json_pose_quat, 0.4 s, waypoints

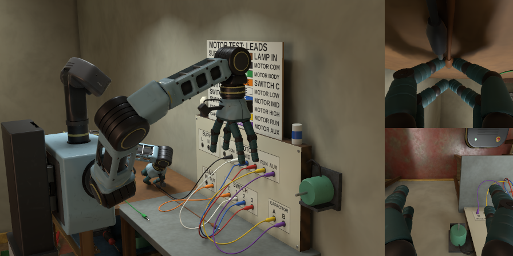R 320 -419 383, 0 0 -100, 0 100 0, 112, tips 19 -66 131, 19 66 131, -19 66 131, -19 -66 131. L 497 550 26, 2 77 -64, -100 2 -1, 8, tips 18 12 129, 19 -12 129, -19 -7 127, -19 6 127. Base. Camera -310 -1424 691, 45 87 -20, 89 -46 -3
{"right": {"position": [0.320, -0.419, 0.383], "rotation": [0.001, 0.000, -1.000, -0.001], "gripper": 0.112, "thumb": [0.019, -0.066, 0.131], "index": [0.019, 0.066, 0.131], "middle": [-0.019, 0.066, 0.131], "ring": [-0.019, -0.066, 0.131]}, "left": {"position": [0.497, 0.550, 0.026], "rotation": [0.304, -0.635, 0.646, 0.295], "gripper": 0.008, "thumb": [0.018, 0.012, 0.129], "index": [0.019, -0.012, 0.129], "middle": [-0.019, -0.007, 0.127], "ring": [-0.019, 0.006, 0.127]}, "base": [0.000, 0.000, 0.000]}

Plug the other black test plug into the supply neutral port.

{"right": {"position": [0.320, -0.419, 0.384]}, "left": {"position": [0.496, 0.551, 0.035], "rotation": [0.302, -0.634, 0.648, 0.295], "gripper": 0.000, "thumb": [0.018, 0.005, 0.127], "index": [0.019, -0.002, 0.125], "middle": [-0.019, -0.002, 0.125], "ring": [-0.019, 0.002, 0.125]}}
